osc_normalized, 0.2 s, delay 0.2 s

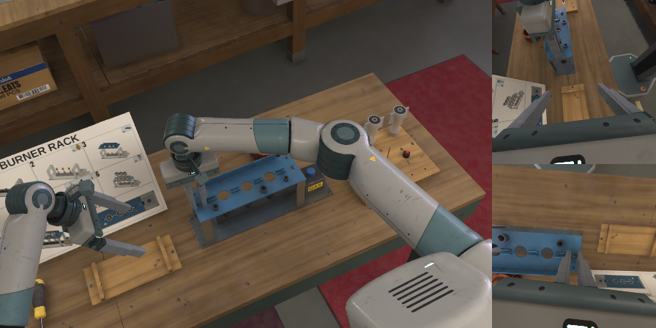R 676 123 135, 0 0 -100, 8 100 0, 15. L 633 297 196, 0 -56 -83, -100 0 0, 120. Base. Camera -32 235 1162, 58 -21 -78, -41 -91 -6

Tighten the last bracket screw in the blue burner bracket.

[0.003, -0.004, 0.005, 0.000, 0.002, 0.453, 0.77, 0.000, 0.000, 0.000, 0.000, 0.000, 0.000, -0.87, 0.000, 0.000, 0.000]
